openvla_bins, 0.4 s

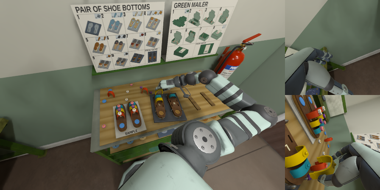R 113 -34 629, -32 28 90, -95 -8 -31, 28, tips 12 11 105, 12 64 105, 5 38 53, -8 36 47. L -530 239 254, 0 65 76, 66 57 -49, 81, tips 13 10 103, 18 -89 104, 3 -89 105, -11 -90 102. Base. Head -41 49. Camera 1454, 0 -65 -76

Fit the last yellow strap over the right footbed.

196 150 120 128 135 137 40 128 128 128 128 128 128 128 128 128 128 128 128 128 128 128 128 128 128 255 128 128 128 128 128 128 128 128 128 128 128 128 128 128 128 128 128
